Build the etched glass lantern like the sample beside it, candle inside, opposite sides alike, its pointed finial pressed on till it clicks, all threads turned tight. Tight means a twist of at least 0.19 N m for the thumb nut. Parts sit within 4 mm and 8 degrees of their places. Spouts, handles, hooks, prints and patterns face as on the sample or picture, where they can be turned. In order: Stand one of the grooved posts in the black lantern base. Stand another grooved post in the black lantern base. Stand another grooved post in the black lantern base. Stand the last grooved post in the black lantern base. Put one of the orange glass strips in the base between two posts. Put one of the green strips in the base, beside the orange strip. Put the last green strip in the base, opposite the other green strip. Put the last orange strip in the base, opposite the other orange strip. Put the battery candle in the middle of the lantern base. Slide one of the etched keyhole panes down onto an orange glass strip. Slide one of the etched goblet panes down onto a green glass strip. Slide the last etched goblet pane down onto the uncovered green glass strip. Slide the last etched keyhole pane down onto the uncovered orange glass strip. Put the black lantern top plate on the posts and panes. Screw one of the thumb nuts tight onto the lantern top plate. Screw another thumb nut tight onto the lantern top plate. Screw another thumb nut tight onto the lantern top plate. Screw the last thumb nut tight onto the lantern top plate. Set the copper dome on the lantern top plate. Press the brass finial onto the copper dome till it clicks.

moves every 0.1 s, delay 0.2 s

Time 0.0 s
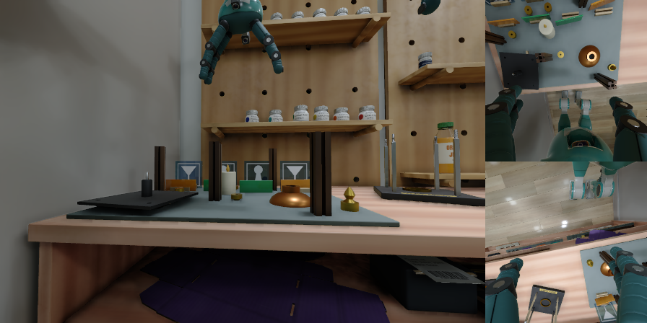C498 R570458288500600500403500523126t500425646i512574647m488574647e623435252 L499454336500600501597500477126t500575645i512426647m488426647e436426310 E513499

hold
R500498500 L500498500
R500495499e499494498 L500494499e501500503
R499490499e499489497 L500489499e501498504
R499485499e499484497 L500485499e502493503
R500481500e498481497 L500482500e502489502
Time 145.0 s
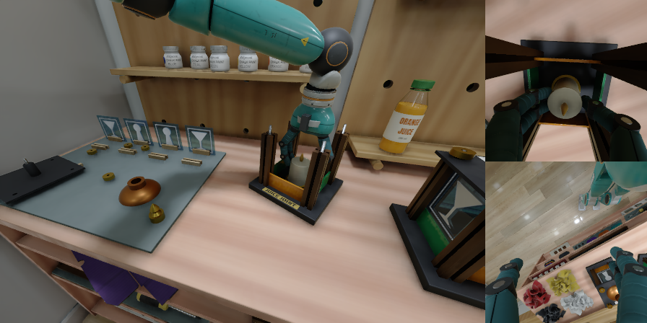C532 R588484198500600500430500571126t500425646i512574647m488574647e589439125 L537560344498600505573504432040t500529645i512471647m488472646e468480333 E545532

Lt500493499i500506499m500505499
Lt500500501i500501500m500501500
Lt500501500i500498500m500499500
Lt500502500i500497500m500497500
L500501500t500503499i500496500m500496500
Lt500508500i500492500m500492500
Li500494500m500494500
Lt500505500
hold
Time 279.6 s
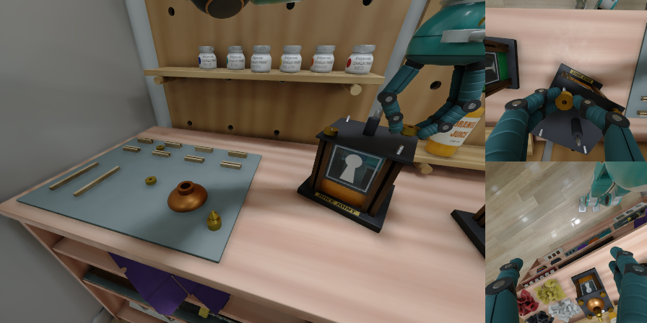C532 R586484197500600499429500571126t500425646i512574647m488574647e587439124 L567527318500600500405500531017t500517645i512484646m488481646e492481318 E545532

hold
hold
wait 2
L499502499501500500500
L499505499502500499500
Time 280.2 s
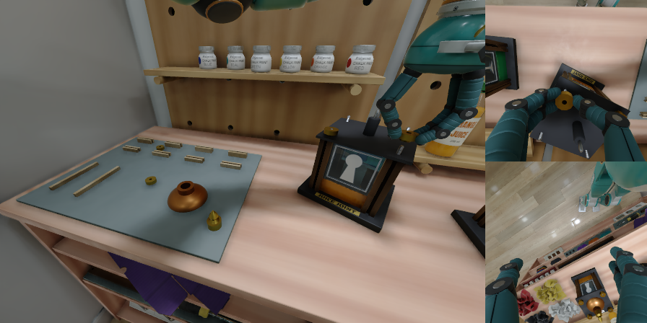C532 R586484197500600500429500571126t500425646i512574647m488574647e588439124 L567528318501600501405501531017t500517645i512484646m488481646e492482318 E545532

L499506499
L499506500
L500506500
L500507500
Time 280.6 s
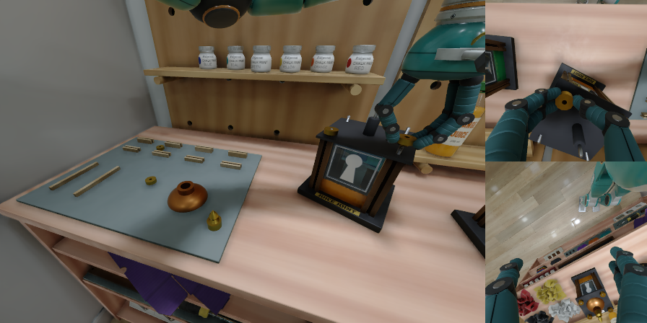C532 R586484197500600500429500571126t500425646i512574647m488574647e588439124 L566530318502600502405501531017t500517645i512484646m488481646e491483318 E545532

L500507500
L500506500
L500503500
hold
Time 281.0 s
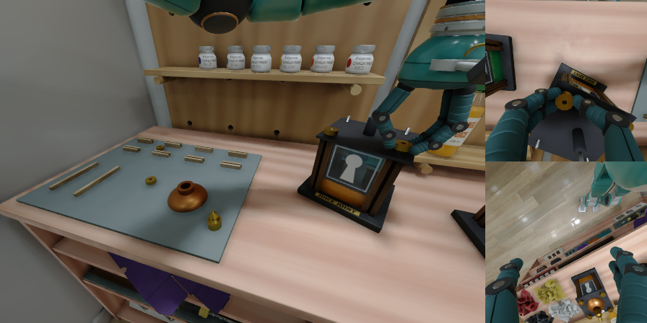C532 R586484197500600500429500571126t500425646i512574647m488574647e588439124 L566533318502600502405501531017t500517645i512484646m488481646e491485318 E545532

hold
L500501500500514500500
L500501501500529500500
L500501501501541500500
L500501501501549500500
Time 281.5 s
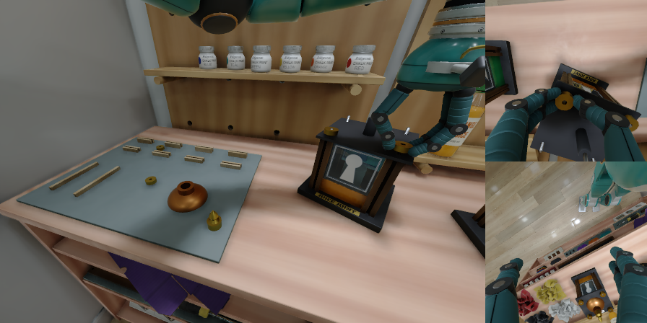C532 R586484197500600500429500571126t500425646i512574647m488574647e588439124 L566533318502600502413501550017t500517645i512485646m488481646e491484318 E545532

L500501501501553500500
L500501501500553500500
L501501500500553500500
L501501500501553500500
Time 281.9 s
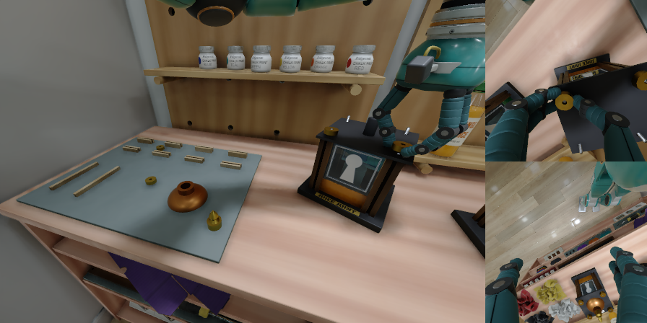C532 R586484197500600499429500571126t500425646i512574647m488574647e588439124 L566533318503600501469500595017t500517645i512485646m488481646e490482319 E545532

L501501500501553500500
L501501500501553501500
L501501499501553500500
L501501499501553500500
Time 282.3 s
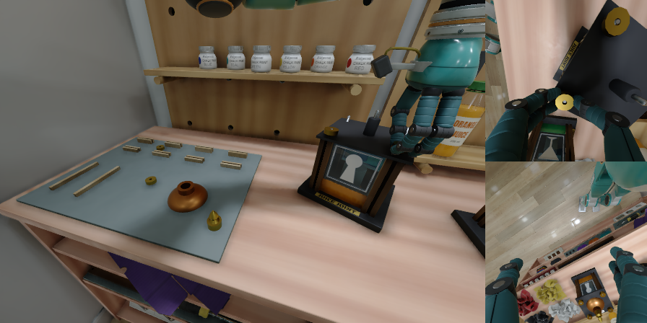C532 R586484197500600499429500571126t500425646i512574647m488574647e588439124 L567533319503600500544498590017t500517645i512485646m488482646e491480319 E545532

L500501499500553500500
L500501498500553500500
L500501498501552500500
L500501498501553500500
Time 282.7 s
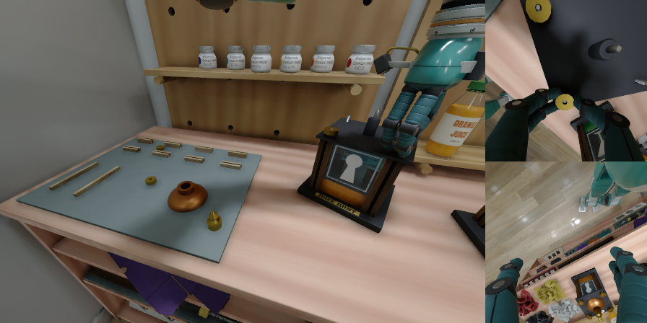C532 R586484197500600499429500571126t500425646i512574647m488574647e588439124 L567533318502600499594498534017t500517645i512485646m488482646e491478319 E545532

L500501498501553501500
L499501498501553501500
L499501498500553500500
L499501498500553500500
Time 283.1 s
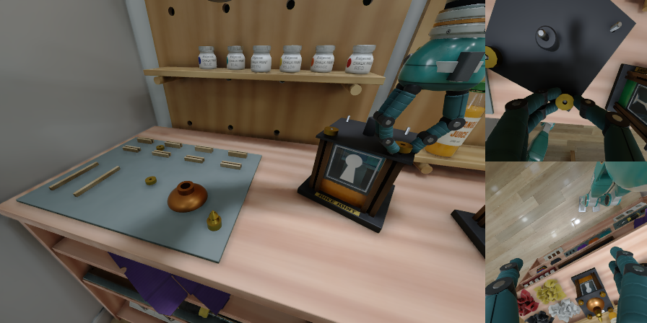C532 R586484197500600500429500571126t500425646i512574647m488574647e588439124 L568533318501600500591499459017t500517645i512485646m488482646e492476319 E545532

L498501498500553500500
L498501498501553500500
L498501499501553501500
L498501499501553501500
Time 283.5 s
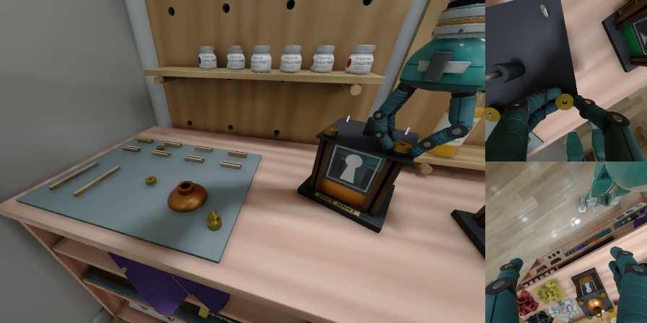C532 R586484197500600500429500571126t500425646i512574647m488574647e587439124 L567533318501600501537500407017t500517645i512485646m488482646e492475319 E545532

L497501499500553501500e499502500
L497501499500553500500
L497501500500553500500
L497501500501553501500
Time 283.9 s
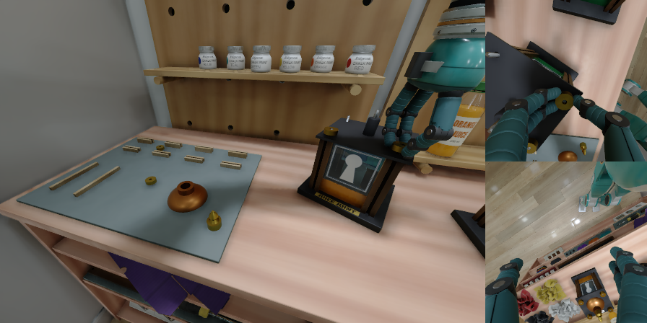C532 R586484197500600500429500571126t500425646i512574647m488574647e587439124 L567533317500600501461502408017t500517645i512485646m488482646e492475319 E545532

L498501500501553501500
L498501501501551500500t500489496i500508497m500510497
L498501501500545500500t500496499i500503499m500504499
L498501501500536500500t500501500i500499500m500499500
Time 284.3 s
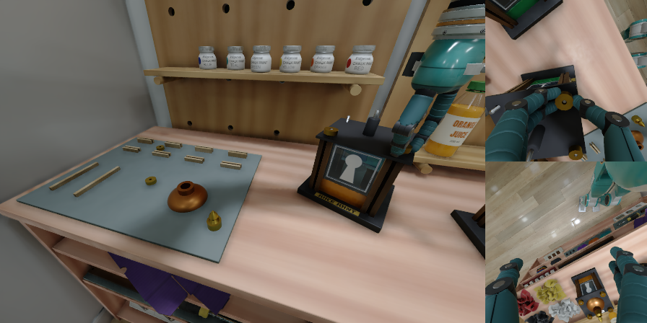C532 R586484197500600500429500571126t500425646i512574647m488574647e587439124 L567533318501600502408502460017t500517645i512484646m488481646e491474320 E545532

L499501501500521501500t500502500i500498500m500499500
Lt500504500i500497500m500498500
Lt500505500i500497500m500497500
Lt500507500i500494500m500494500
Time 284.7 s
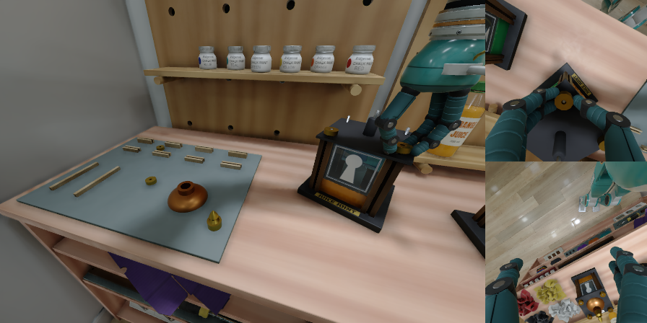C532 R586484197500600500429500571126t500425646i512574647m488574647e588439124 L566534318501600502400501494022t500519645i512481646m488479646e491474320 E545532

L500500500
Lm500498500
L501500500500497499500m500501500
L503500500500490499500
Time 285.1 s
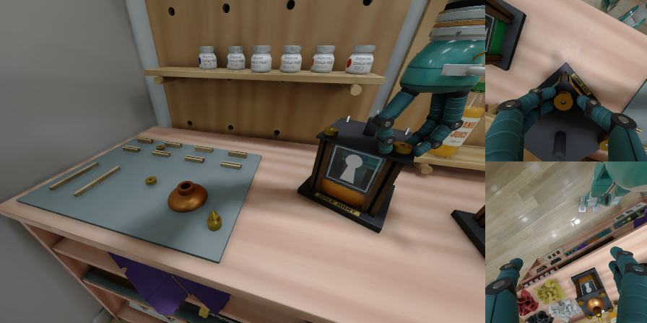C532 R586484197500600500429500571126t500425646i512574647m488574647e588439124 L566534318501600502400501493034t500526645i512476646m488473646e491474320 E545532

L503500500500479500500
L502500499500465500500
L501500499500454499500
L500500500500450499500
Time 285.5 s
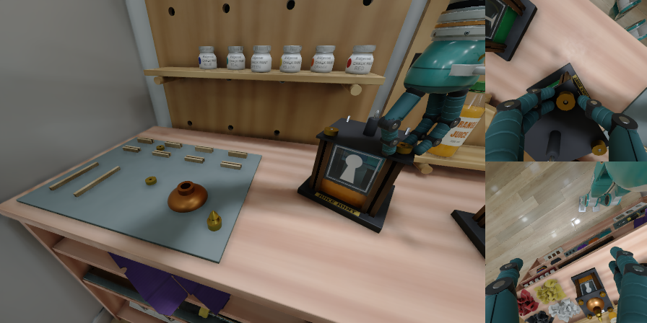C532 R586484197500600500429500571126t500425646i512574647m488574647e588439124 L567534318501600502407502463034t500526645i512475646m488475646e492474319 E545532

L500500500499450499500
L500501500499450499500
L500501500500449499500
L500500500500449499500e500505499
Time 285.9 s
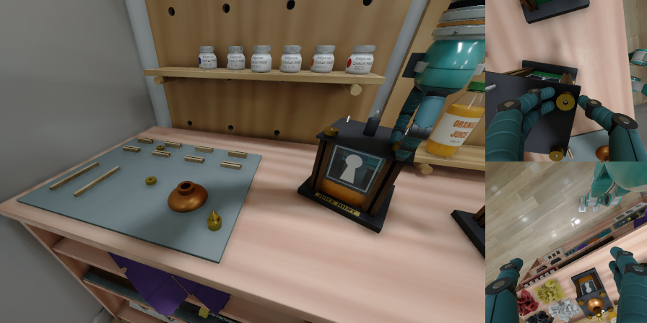C532 R586484197500600500429500571126t500425646i512574647m488574647e587439124 L567534318501600502456503410034t500526645i512475646m488475646e492474319 E545532

L500500500499449499500
L500501500499449499500
L500500500500449500500
L500500500500449500500
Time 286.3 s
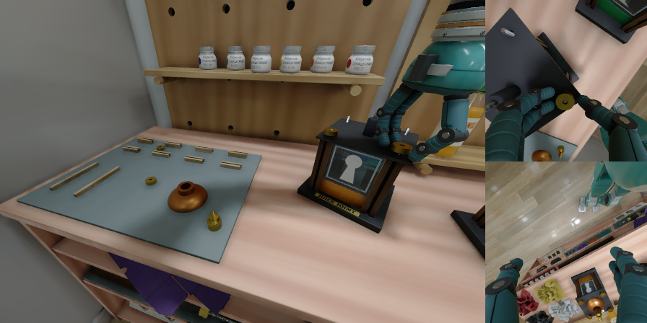C532 R586484197500600500429500571126t500425646i512574647m488574647e587439124 L567534318501600502529502404034t500526645i512475646m488475646e492476319 E545532

L500500500500449499500
L500500500499450499500
L500500500499450499500
L500500500500449499500
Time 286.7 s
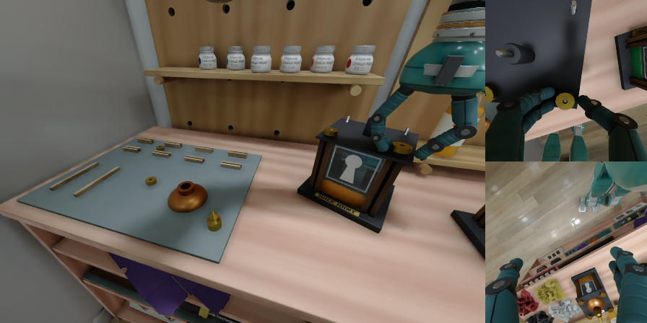C532 R586484197500600500429500571126t500425646i512574647m488574647e587439124 L567534318501600502586500449034t500526645i512475646m488475646e492477319 E545532

L500500500500449499500
L500500500500449499500e500507500
L500501500499449499500
L500501500499449499500
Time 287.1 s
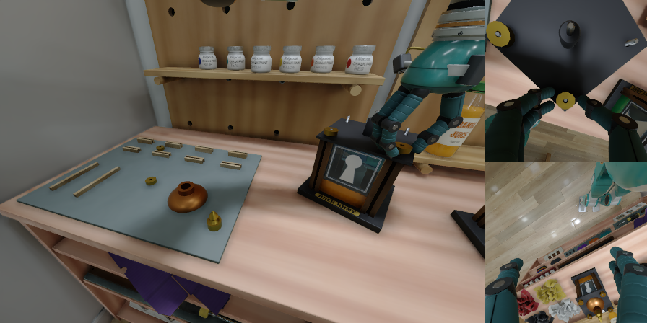C532 R586484197500600500429500571126t500425646i512574647m488574647e587439124 L567534318501600503598498522034t500526645i512475646m488475646e492479319 E545532

L500499500500449499500
L500500499500450500500
L500500500499450500500
L500500500499449499500
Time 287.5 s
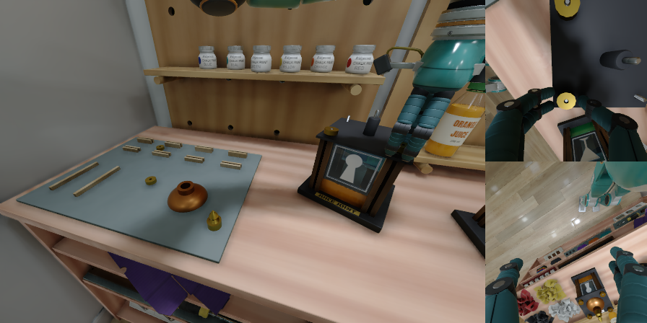C532 R586484197500600500429500571126t500425646i512574647m488574647e587439124 L567534318501600503557497582033t500526645i512475646m488475646e492480318 E545532

L500500500500449499500
L500500500500449499500
L500500500499449499500
L500500500499450499500
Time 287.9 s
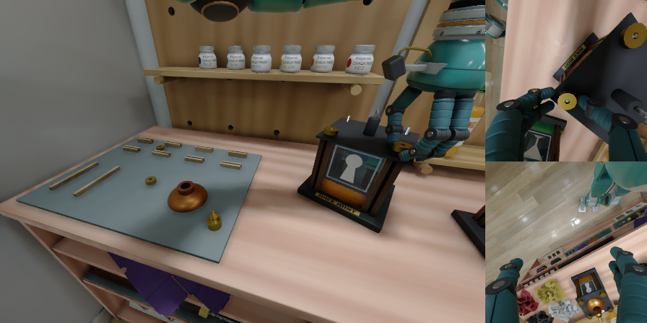C532 R586484197500600500429500571126t500425646i512574647m488574647e588439124 L567534318501600503485497599033t500526645i512475646m488475646e492482318 E545532

L500500500500450499500t500495500i500504500m500504500e501508497
L500500500500449499500
L500500500499454500500t500495500m500505500
L500498500498466500500t500498500i500504500m500504500
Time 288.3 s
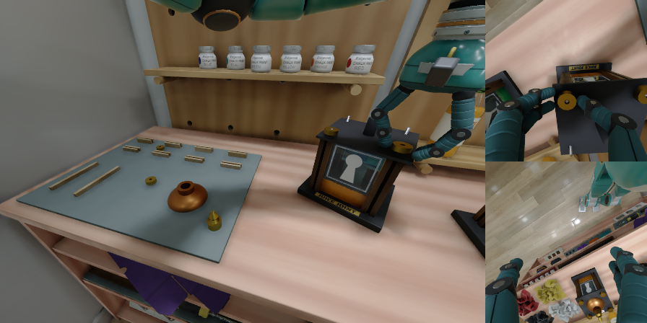C532 R586484197500600500429500571126t500425646i512574647m488574647e587439124 L567534318501600503422499563028t500523645i512478646m488478646e492485317 E545532

L500498500499480500500t500501500m500504500
L500498500499493500500i500504501m500504501
L500499500500506500500i500504500m500504500
L500500500500522500500i500504500m500505500
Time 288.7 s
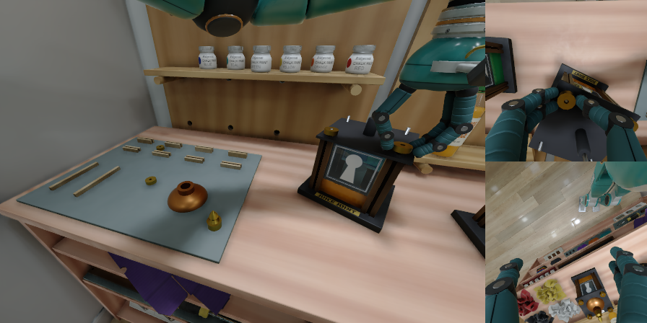C532 R586484197500600500429500571126t500425646i512574647m488574647e588439124 L567533318501600501406501533024t500523646i512482646m488482647e492485316 E545532

L500500500500535500500i500505500m500506500
L500500500500546500500i500505500m500501500
L500500500501553500500i500505500
L499500500501556500500t500494498i500503498m500505498
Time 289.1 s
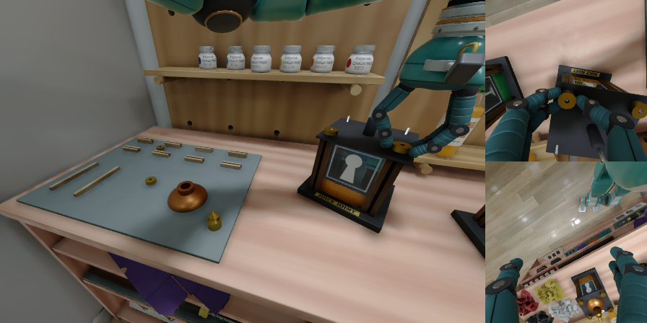C532 R586484197500600500429500571126t500425646i512574647m488574647e587439124 L567533318501600501431500572020t500523646i512486647m488486647e492484317 E545532

L499500500501556500500t500489497i500506497m500509497
L500500501500556500500t500487496i500508496m500511496
L500500501500556501500t500489496m500509496
L500500500501556500500
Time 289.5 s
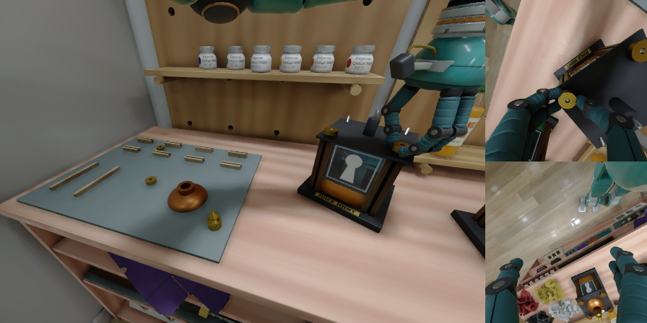C532 R586484197500600500429500571126t500425646i512574647m488574647e587439124 L567533318501600501506499600017t500521645i512486646m488487647e492481318 E545532

L500500500501556500500
L501499500501556500500m500509497
L501499500500556500500
L501499500500556500500t500489496i500510496m500511496
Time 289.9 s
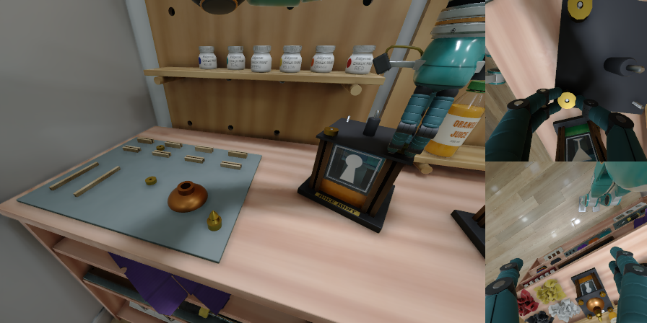C532 R586484197500600500429500571126t500425646i512574647m488574647e588439124 L567533318501600501577498564017t500521645i512486646m488487646e492479319 E545532

L501499500501556500500t500487496i500511496m500512496
L501499499501556500500t500486495i500512495m500513495
L501499499500556500500
L501499499500556500500e500500500
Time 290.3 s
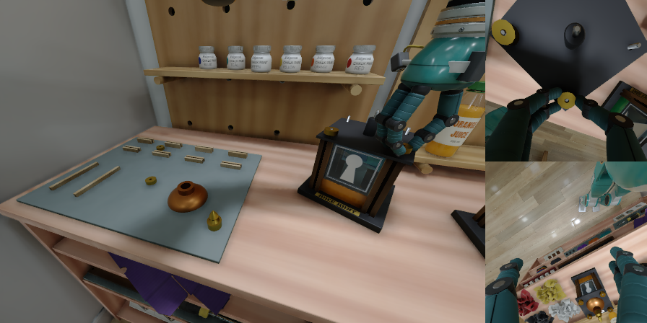C532 R586484197500600500429500571126t500425646i512574647m488574647e588439124 L567533318501600502599499487017t500520645i512486646m488486647e492477319 E545532

L501499499500556500500
L501499499500556500500
L501499499500556500500
L501499498500556500500
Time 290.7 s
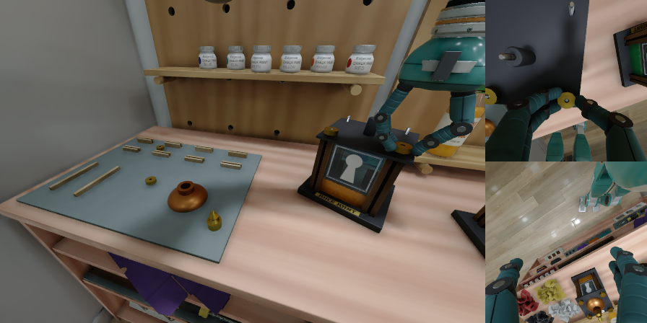C532 R586484197500600500429500571126t500425646i512574647m488574647e588439124 L567533318501600501558501418017t500520645i512486646m488486647e492476319 E545532

L501499498500556500500
L501499498500556500500
L501499498500556500500
L500499498500556500500
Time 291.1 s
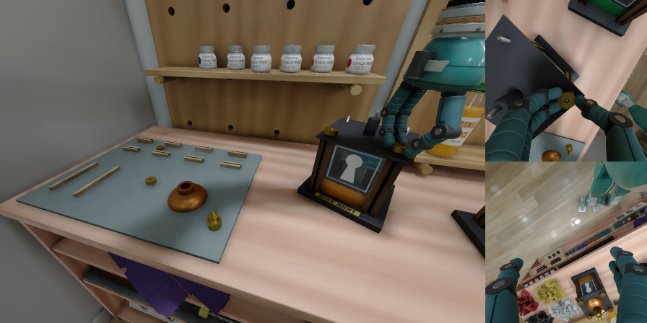C532 R586484197500600500429500571126t500425646i512574647m488574647e587439124 L567533318501600501480502402017t500520645i512486646m488486647e492475319 E545532

L500499498500556500500
L500499498500556500500
L500499498500553500500t500492497i500508497m500508497
L500499498500546500500t500499500i500501500m500501500
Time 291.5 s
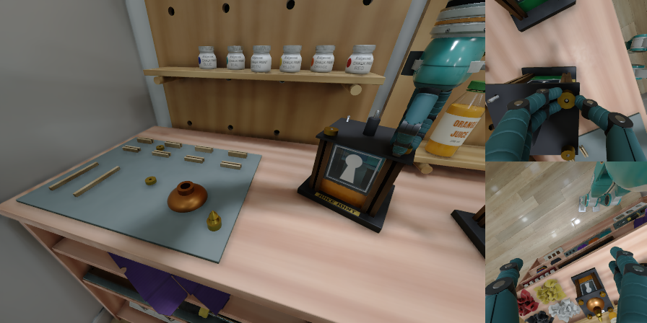C532 R586484197500600500429500571126t500425646i512574647m488574647e587439124 L567533318501600501415502448017t500520645i512486646m488486647e492474319 E545532

L500499498500534500500t500501500i500499500m500499500
L499499498500518501500t500502500i500497500m500498500
Lt500503500i500497500m500497500
L500500499t500506500i500491500m500492500
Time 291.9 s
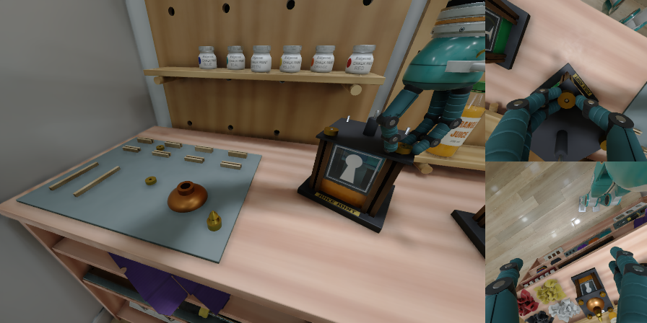C532 R586484197500600500429500571126t500425646i512574647m488574647e587439124 L567533318501600501400501496021t500522645i512484647m488484647e492473319 E545532

Lt500504500m500490499
Lt500501500m500491499
Lm500496500
L500500500500490499500m500499500
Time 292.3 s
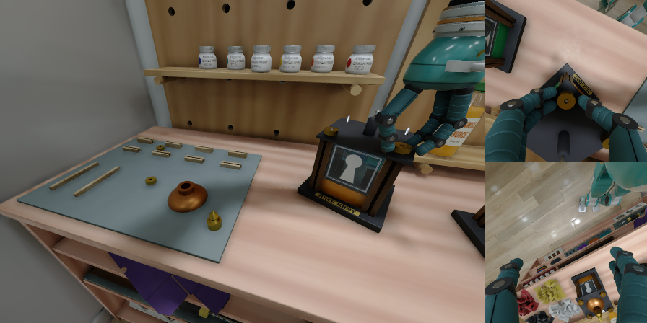C532 R586484197500600500429500571126t500425646i512574647m488574647e588439124 L567533318501600501400501496034t500527645i512476647m488475647e492473319 E545532

L500500500500476499500m500501500
L500500501500462500500
L500500500500453500500
L500500500500448500500
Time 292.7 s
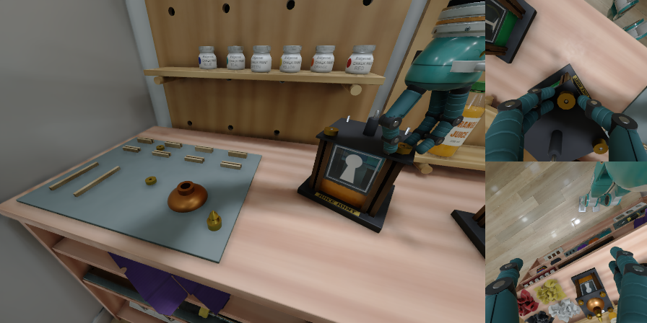C532 R586484197500600499429500571126t500425646i512574647m488574647e588439124 L567533318501600501406502465034t500526645i512475647m488474647e492473319 E545532

L500500500499447500500e500506500
L500500500499447500500
L500500500500446500500t500501500
L500499500500446499500
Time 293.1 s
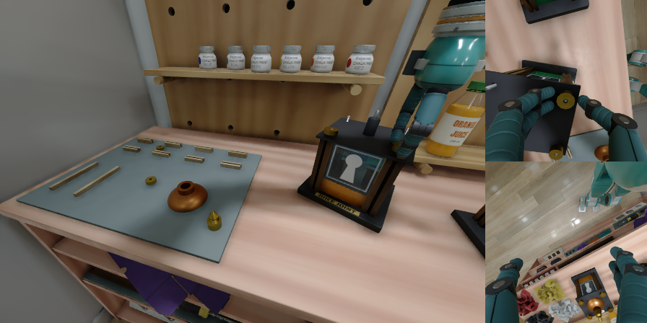C532 R586484197500600499429500571126t500425646i512574647m488574647e588439124 L567533318501600501457501410034t500526645i512475647m488474647e492475319 E545532

L500500499500447499500
L500501500500447500500
L500500500499446500500
L500500500499446500500
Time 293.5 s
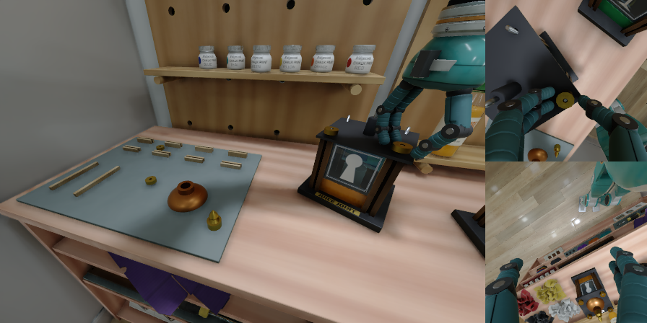C532 R586484197500600500429500571126t500425646i512574647m488574647e588439124 L567533318501600502534501406035t500527645i512475647m488474647e492476319 E545532

L500500501500447500500
L500500500500447500500
L500500500500446500500
L500499500500446500500e500506498
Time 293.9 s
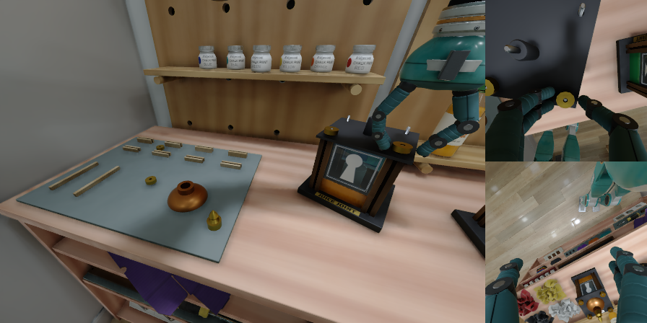C532 R586484197500600500429500571126t500425646i512574647m488574647e588439124 L567533318501600501591500458035t500527645i512475647m488474647e492476319 E545532

L500499500500447500500
L500500500500447499500
L500501500500446499500
L500500500499446500500
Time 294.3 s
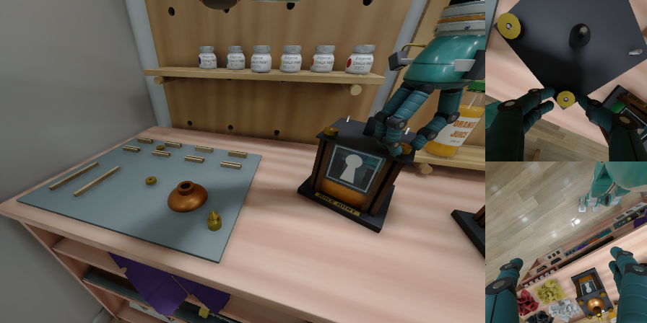C532 R586484197500600500429500571126t500425646i512574647m488574647e587439124 L567533318501600502594499535035t500527645i512475647m488474647e492479318 E545532

L500500500499447500500
L500500500500447500500
L500500499500446500500
L500500500499446500500
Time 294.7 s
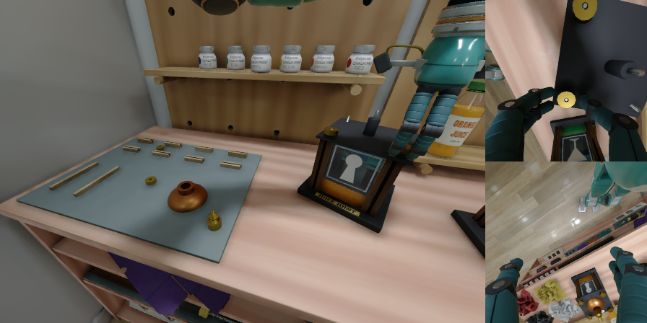C532 R586484197500600500429500571126t500425646i512574647m488574647e588439124 L567533318501600501541498591035t500527645i512475647m488474647e492480318 E545532

L500500500499447499500
L500500500500447500500
L500500500500446500500t500499500i500501500m500501500e501508497
L500500500500446500500t500495500i500505500m500505500
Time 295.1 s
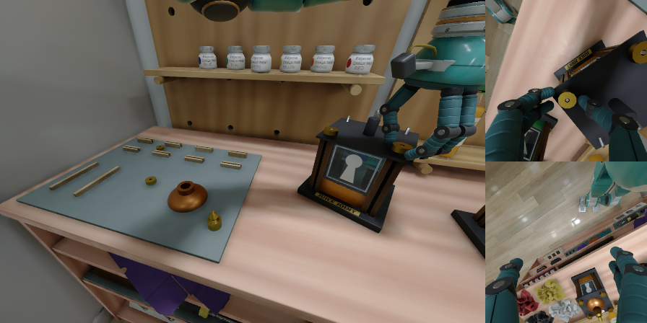C532 R586484197500600500429500571126t500425646i512574647m488574647e588439124 L567533318501600501464499593035t500527645i512475647m488474647e492482318 E545532

L500500500500447500500
L500500500500456500500t500495500i500506500m500505500
L500501501500469499500t500495500i500506500m500505500
L500501500500484499500t500501500i500506500m500505500
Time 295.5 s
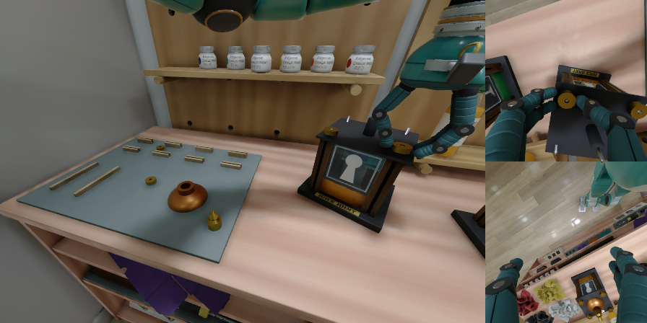C532 R586484197500600500429500571126t500425646i512574647m488574647e588439124 L567533318501600502411500545026t500522646i512480647m488479647e493484317 E545532

L500501500499496500500t500501500i500506500m500505500
L500501499500511500500i500501500m500505500
L500500500500525500500m500505500
L500500501500539500500t500498499i500503499m500501500
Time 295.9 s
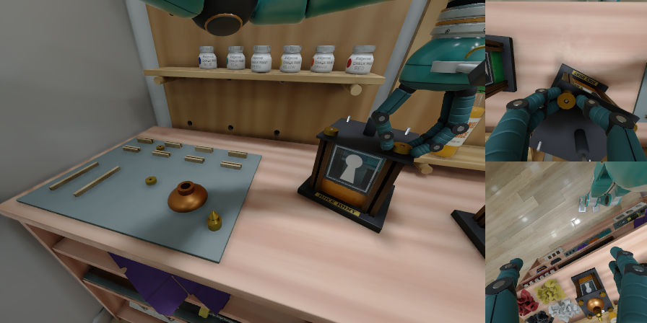C532 R586484197500600500429500571126t500425646i512574647m488574647e588439124 L567533318501600501407501538022t500523646i512484647m488484647e492485317 E545532

L500500500500549501500t500492498i500508498m500504498
L499500500501554501500t500490497i500510497m500506497
L499500500501556500500i500508497
L499499500500556500500t500491497i500508497
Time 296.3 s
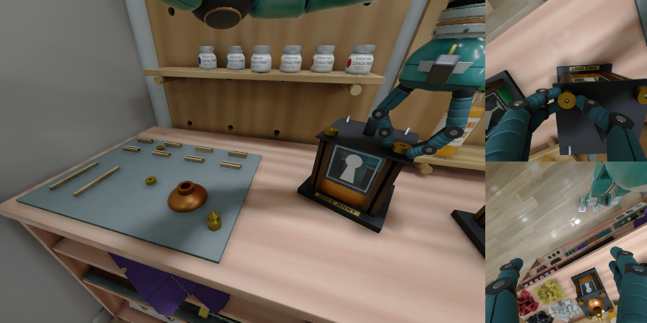C532 R586484197500600499429500571126t500425646i512574647m488574647e588439124 L567533318501600501451499587018t500521645i512486647m488486646e492482317 E545532

L499499500500556500500t500490496i500510496m500507497
L500499500501556500500t500489496
L500499500501556500500t500487495i500511495m500509496
L500499500500556500500t500486495i500512495
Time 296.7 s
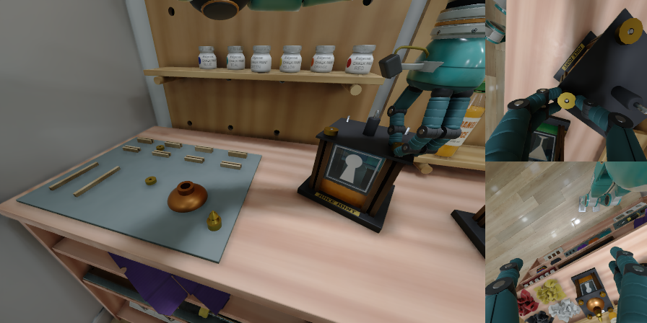C532 R586484197500600500429500571126t500425646i512574647m488574647e587439124 L567533318501600501530498595017t500520645i512486647m488486646e492480318 E545532

L500499500500556500500
L500499500501556500500
L500499500501555500500t500486494i500513495m500510496
L500499500500556500500t500485494
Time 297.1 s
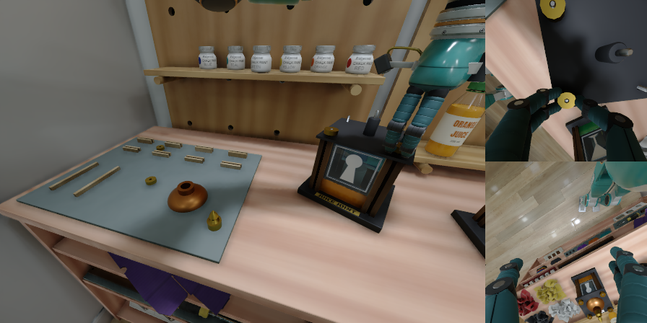C532 R586484197500600500429500571126t500425646i512574647m488574647e587439124 L567533318501600501591498542016t500520645i512486647m488487646e492478319 E545532

L501499500500556500500
L501499500501556500500
L501499500501556500500e500500500
L501499500500556500500
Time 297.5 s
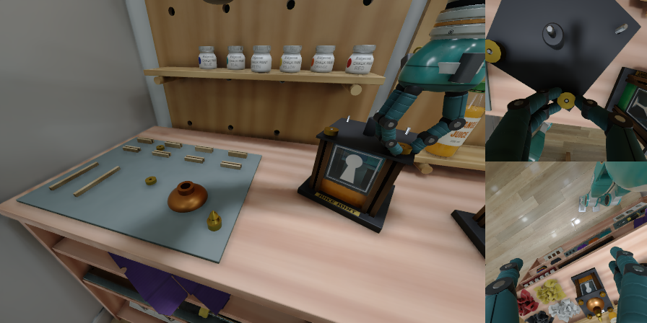C532 R586484197500600500429500571126t500425646i512574647m488574647e588439124 L567533318501600501593500463016t500520645i512486647m488487646e492477319 E545532

L501499499500556500500
L500499499500556500500
L500499499500556500500
L501499499501556500500
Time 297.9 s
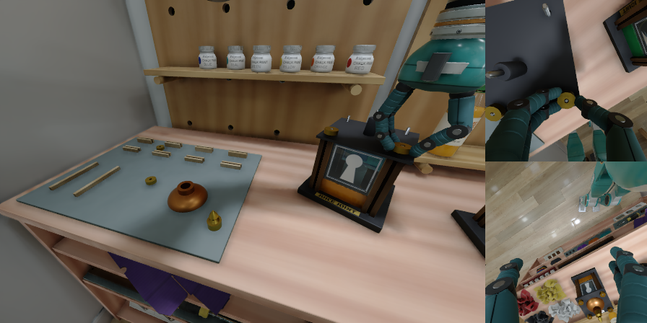C532 R586484197500600500429500571126t500425646i512574647m488574647e588439124 L567533318501600501536501407016t500520645i512486647m488486646e492476319 E545532

L500499499501556500500
L500499499500556501500
L500499499500556501500
L500499499500556500500
